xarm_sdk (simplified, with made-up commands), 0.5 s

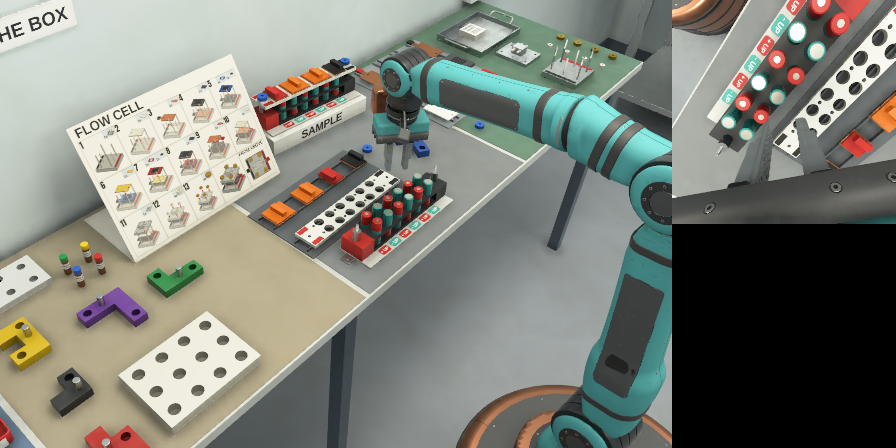R 647 123 133, 0 0 -100, 34 94 0, 27. Camera -273 859 1030, 62 -40 -68, -51 -86 3
arm.set_servo_cartesian([647.5, 123.2, 133.3, -179.9, 0.1, 160.1])
arm.set_gripper_position(206)

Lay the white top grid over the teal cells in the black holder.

arm.set_servo_cartesian([661.2, 157.4, 132.3, -179.8, 0.1, 135.8])
